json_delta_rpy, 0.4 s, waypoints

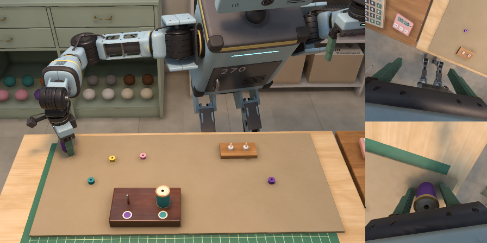R 293 -676 22, -1 0 -100, -94 -35 1, 60. L 422 181 360, 0 0 -100, 0 -100 0, 110. Base. Camera 1319 -475 996, -73 14 -67, 19 98 0

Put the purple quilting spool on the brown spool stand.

{"right": {"position": {"x": 0.2, "y": 0.1, "z": 1.1}, "rotation": {"roll": 0.0, "pitch": -0.1, "yaw": 0.0}, "grip": 0.30}, "left": {"position": {"x": -0.1, "y": 0.1, "z": 0.3}}, "base": {"forward": 0.0, "left": -0.1, "turn_left": 0.0}}
